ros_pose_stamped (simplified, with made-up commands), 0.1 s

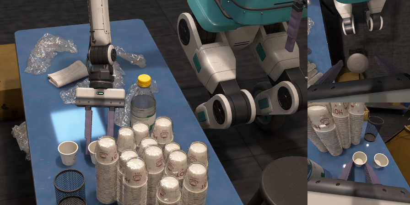R 339 -650 471, 65 -24 -72, -35 -94 0, 43. L 367 -65 723, 0 0 -100, 0 100 0, 128. Camera 1278 -889 1387, -73 30 -61, 35 94 4
right_pose: {position: {x: 0.3391, y: -0.6501, z: 0.4714}, orientation: {x: 0.913, y: -0.163, z: 0.369, w: 0.066}}
right_gripper: {position: 0.0426}
left_pose: {position: {x: 0.3669, y: -0.0652, z: 0.7229}, orientation: {x: 0.000, y: 1.000, z: 0.000, w: 0.000}}
left_gripper: {position: 0.1280}

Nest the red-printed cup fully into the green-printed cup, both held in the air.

right_pose: {position: {x: 0.3367, y: -0.6493, z: 0.4744}, orientation: {x: 0.913, y: -0.163, z: 0.369, w: 0.066}}
right_gripper: {position: 0.0423}
left_pose: {position: {x: 0.3666, y: -0.0661, z: 0.7224}, orientation: {x: -0.004, y: 1.000, z: 0.000, w: 0.000}}
